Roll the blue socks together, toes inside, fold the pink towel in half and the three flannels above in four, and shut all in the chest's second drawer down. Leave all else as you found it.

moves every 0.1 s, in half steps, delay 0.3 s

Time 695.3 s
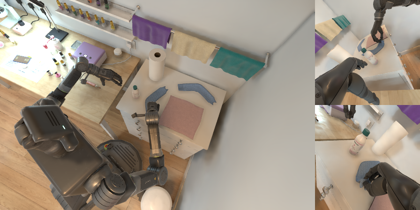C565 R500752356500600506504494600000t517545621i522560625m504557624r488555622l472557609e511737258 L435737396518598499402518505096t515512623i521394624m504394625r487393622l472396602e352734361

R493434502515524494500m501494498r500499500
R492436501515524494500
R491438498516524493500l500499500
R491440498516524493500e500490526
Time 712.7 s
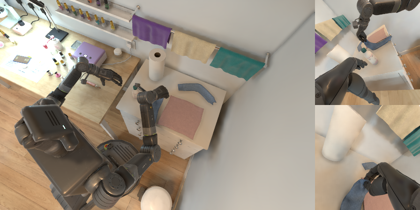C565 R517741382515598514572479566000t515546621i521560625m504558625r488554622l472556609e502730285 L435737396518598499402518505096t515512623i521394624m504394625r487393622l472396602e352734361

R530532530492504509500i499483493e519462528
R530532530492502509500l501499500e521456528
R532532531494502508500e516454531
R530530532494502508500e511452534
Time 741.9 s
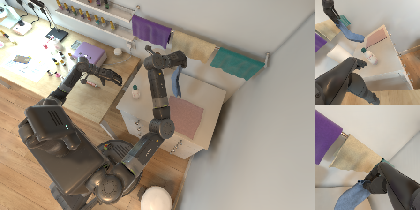C565 R539680400538589523576455547000t514540625i520554626m503553625r488547622l472549609e513684307 L435737396518598499402518505096t515512623i521394624m504394625r487393622l472396602e352736362

hold
hold
hold
hold
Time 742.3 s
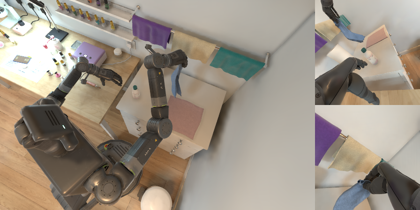C565 R539679400538589523576455547000t514540625i520554626m503553625r488547622l472549609e511685308 L435737396518598499402518505096t515512623i521394624m504394625r487393622l472396602e352734360

hold
hold
hold
hold
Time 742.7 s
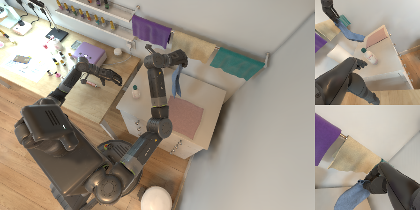C565 R539679400538589523576455547000t514540625i520554626m503553625r488547622l472549609e511685308 L435737396518598499402518505096t515512623i521394624m504394625r487393622l472396602e352734361

hold
hold
hold
hold
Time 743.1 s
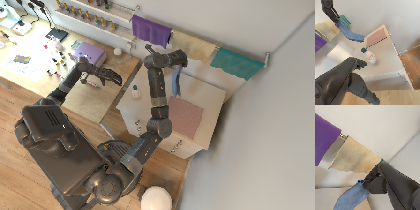C565 R539679400538589523576455547000t514540625i520554626m503553625r488547622l472549609e511685308 L435737396518598499402518505096t515512623i521394624m504394625r487393622l472396602e352734361

hold
hold
R493498492
R486498486e508502493
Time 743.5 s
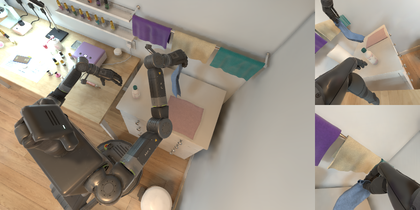C565 R539679400538589523576455547000t514540625i520554626m503553625r488547622l472549609e511685308 L435737396518598499402518505096t515512623i521394624m504394625r487393622l472396602e352734361

R478498480503498497500e519500487
R472496475504498495500e525498482
R464498468504498495500e525502479
R456498462504498495500e519508482
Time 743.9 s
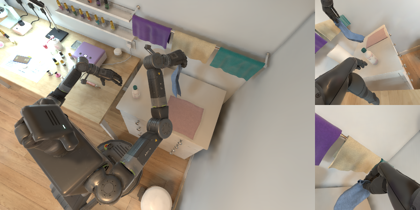C565 R537679399538589523576455547000t514540625i520554626m503553625r488547622l472549609e512685307 L435737396518598499402518505096t515512623i521394624m504394625r487393622l472396602e352734361

R453500462504496495500
R452500461503496493500
R452502461503496493500
R452498461505498494500
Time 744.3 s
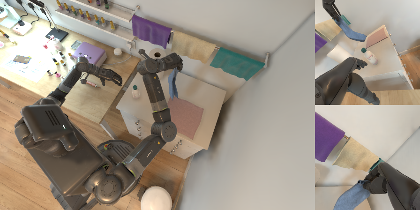C565 R531679394541587526574451547000t514540625i520554626m503553625r488547622l472549609e517686303 L435737396518598499402518505096t515512623i521394624m504394625r487393622l472396602e352734361

R452500461504498495500
R455500461502498494500
R455502461502496494500e502510494
R453502462505496494500e502508494
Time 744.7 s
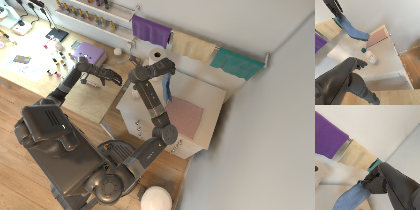C565 R522679387544584530570446547000t514540625i520554626m503553625r488547622l472549609e518690301 L435737396518598499402518505096t515512623i521394624m504394625r487393622l472396602e352734361

R453502462505498494500
R453502462504498495500
R452504464502498494500e480528509
R449506464502496494500e446572516
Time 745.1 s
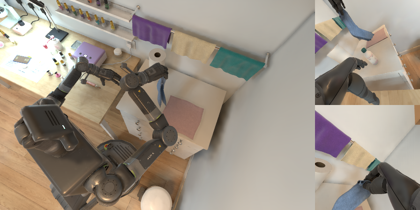C565 R513679380547581534567442547000t514540625i520554626m503553625r488547622l472549609e519693300 L435737396518598499402518505096t515512623i521394624m504394625r487393622l472396602e352734361

R451508463503498497500e423596515
R453510462503500497500e417592510
R456510462504500495500e426574502
R456512462502498494500e433564500
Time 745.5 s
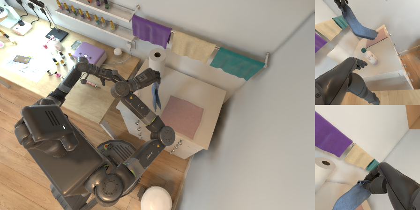C565 R503680374550578537563438547000t514540625i520554626m503553625r488547622l472549609e514700301 L435737395518598499402518505096t515512623i521394624m504394625r487393622l472396602e352735361

R462508467504498495500e446548497
R467508474504500495500e457536496
R475506480e470524496
R481506485e477516497
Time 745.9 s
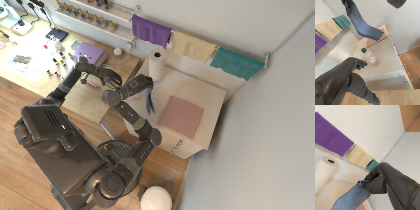C565 R494682367551577539561436546000t514540625i520554626m503553625r488547622l472549609e500716302 L435737396518598499402518505096t515512623i521394624m504394625r487393622l472396602e352734361

R492504491e488508498
R498500496e494504501
hold
hold
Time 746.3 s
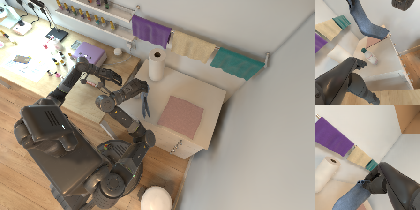C565 R488684362553575540560434545000t514541625i520554626m503553625r488547622l472549609e493721301 L435737395518598499402518505096t515512623i521394624m504394625r487393622l472396602e352734361

hold
hold
hold
hold
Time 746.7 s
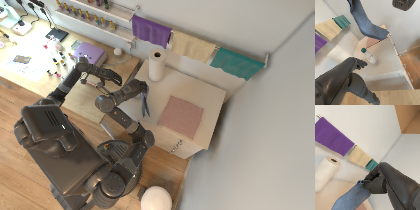C565 R488684362553575540560434545000t514541625i520554626m503553625r488547622l472549609e492722301 L435737395518598499402518505096t515512623i521394624m504394625r487393622l472396602e352734361

R503498500
hold
hold
hold
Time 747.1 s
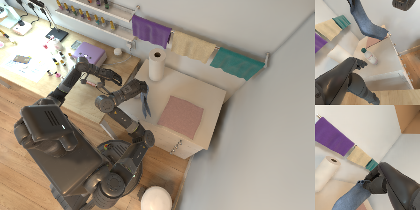C565 R488684362553575540560434545000t514541625i520554626m503553625r488547622l472549609e492722301 L435737395518598499402518505096t515512623i521394624m504394625r487393622l472396602e352734361

hold
hold
hold
hold
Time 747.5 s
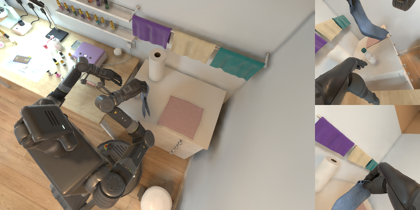C565 R488684362553575540560434545000t514541625i520554626m503553625r488547622l472549609e492722301 L435737395518598499402518505096t515512623i521394624m504394625r487393622l472396602e352734361

hold
hold
hold
hold
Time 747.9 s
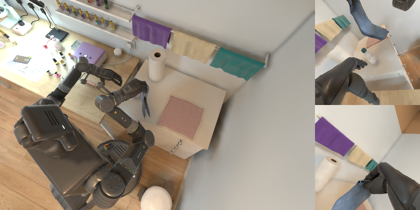C565 R488684362553575540560434545000t514541625i520554626m503553625r488547622l472549609e492722301 L435737395518598499402518505096t515512623i521394624m504394625r487393622l472396602e352734361

hold
hold
hold
hold
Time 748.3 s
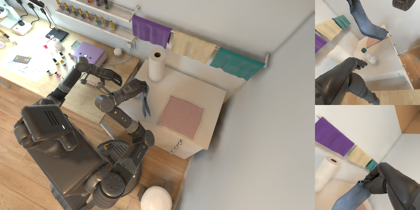C565 R488684362553575540560434545000t514541625i520554626m503553625r488547622l472549609e492722301 L435737395518598499402518505096t515512623i521394624m504394625r487393622l472396602e352734361

hold
hold
hold
hold
